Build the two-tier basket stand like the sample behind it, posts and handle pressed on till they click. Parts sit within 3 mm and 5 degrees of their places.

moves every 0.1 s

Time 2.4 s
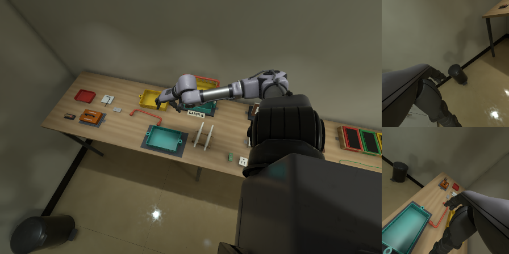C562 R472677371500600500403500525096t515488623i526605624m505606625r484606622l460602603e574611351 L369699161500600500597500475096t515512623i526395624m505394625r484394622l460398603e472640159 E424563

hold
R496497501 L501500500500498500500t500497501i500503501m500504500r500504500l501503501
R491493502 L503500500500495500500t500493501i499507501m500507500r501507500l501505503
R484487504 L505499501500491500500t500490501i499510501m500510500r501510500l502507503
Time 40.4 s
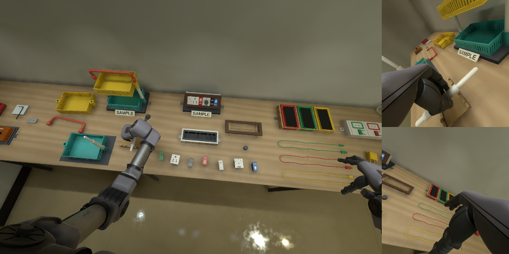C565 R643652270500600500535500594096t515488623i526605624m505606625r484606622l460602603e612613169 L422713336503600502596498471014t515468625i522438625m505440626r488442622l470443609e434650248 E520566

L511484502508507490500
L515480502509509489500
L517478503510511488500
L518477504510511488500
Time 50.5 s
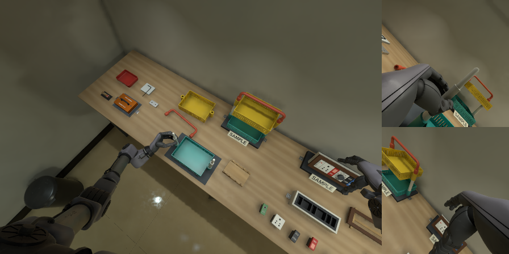C565 R642652270500600500535500594096t515488623i526605624m505606625r484606622l460602603e612613169 L480701324600500498498514401016t515470625i522438625m505440625r488442622l470443609e419648249 E520566

Lt500501500i500499500m500499500r500499500l500498500
Li500499500m500499500r500498500
Lt500503500i500497500m500497500r500497500l499496500
Lt500506500i501494500m500493500r499492500l499493500
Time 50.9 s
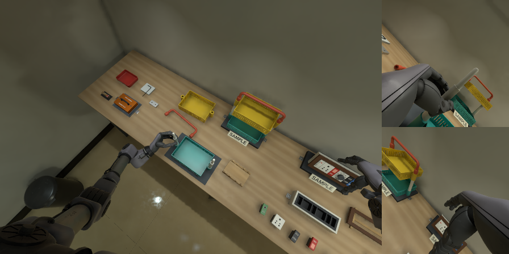C565 R643652270500600500535500594096t515488623i526605624m505606625r484606622l460602603e612613169 L480701324600500498498514401019t515471625i522436625m505438625r488440622l469441609e419648248 E520566

Li501493500m500492500r499490500l498490500
Li500496500l498492500
Ll499494500
hold
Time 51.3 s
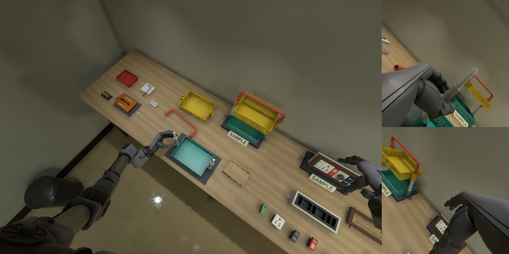C565 R643652270500600500535500594096t515488623i526605624m505606625r484606622l460602603e612613169 L480701324600500498498514401031t515476625i523430625m505430625r487430622l467431610e419648248 E520566

hold
hold
hold
L491500500t500501500i500499500m500499500r500499500l500498500
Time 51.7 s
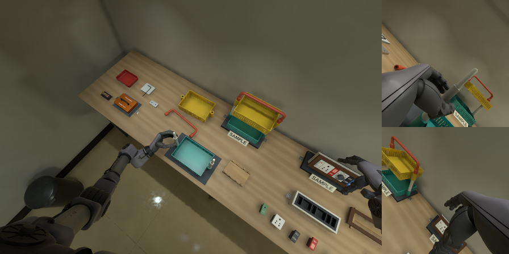C565 R643652270500600500535500594096t515488623i526605624m505606625r484606622l460602603e612613169 L480701324600500498498514401031t515477625i523430625m505430625r487430622l467430610e419648248 E520566

L481500500l500499500
L471500500t500504500i500496500m500496500r500496500l499496500
L468498501501500501500t500507500i501493500m500493500r499493500l499493500
L467492504505502505500t500510500i501490500m500490500r499491500l498491500
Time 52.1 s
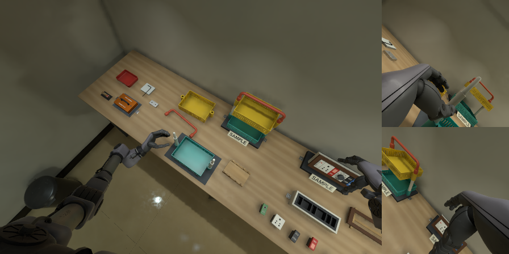C565 R643652270500600500535500594096t515488623i526605624m505606625r484606622l460602603e612613169 L470701324600501498498515401039t515480625i523426625m505426626r487426622l466425610e413646249 E520566

L468485506510505509500t500511500i501489500m500489500r499490500l498493500
L471480508513507511500t500511500i501489500m500489500r499489500l498490500
L475479507514507512500t500511500i501489500m500489500r499489500
L478479506513507512500t500511500i501489500m500489500r499489500l498493499
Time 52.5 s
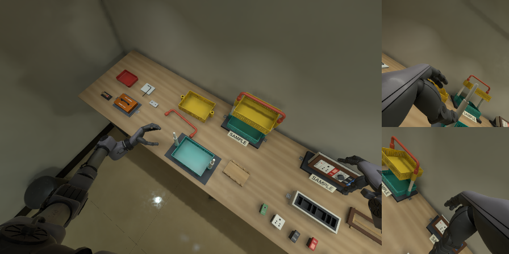C565 R643652270500600500535500594096t515488623i526605624m505606625r484606622l460602603e612613169 L456693327598519491485532406069t515495625i524411625m505411626r485411622l463412609e402641250 E520566

L479479505513508513500t500511500i501489500m500489500r499489500l498491496
L481479505513508513500t500511499i501490500m500489500r499489500l498491496
L483480504513508512500t501511498i501490499m500489499r499490500l498492497
L484481503513509512500t501508498i501493499m500492500r499492500l498493497
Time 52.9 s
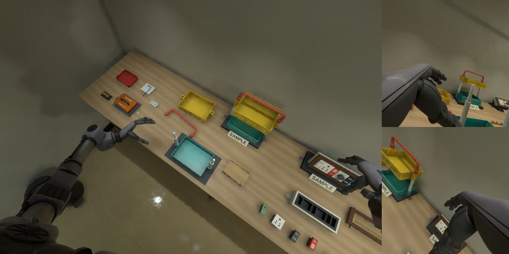C565 R643652270500600500535500594096t515488623i526605624m505606625r484606622l460602603e612613169 L449686328592537486470543415094t515507624i526398625m505398626r484398622l462406607e391635251 E520566

L485481502513509512500m500495500l498493496
L486482502513509512500
L486483502513508512500
L486483503514509512500l499497498
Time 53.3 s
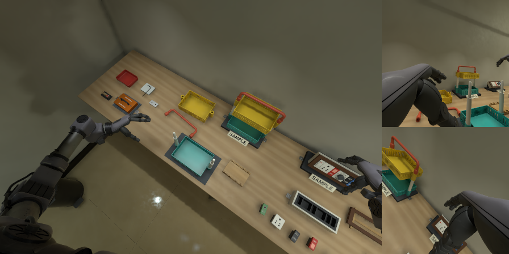C565 R643652270500600500535500594096t515488623i526605624m505606625r484606622l460602603e612613169 L442679329580558484449552431096t515512623i526394624m505394626r484393622l461402605e383628252 E520566

L486484504513509512500
L486485504513509512500
L487486504513508512500
L486487504513508512500
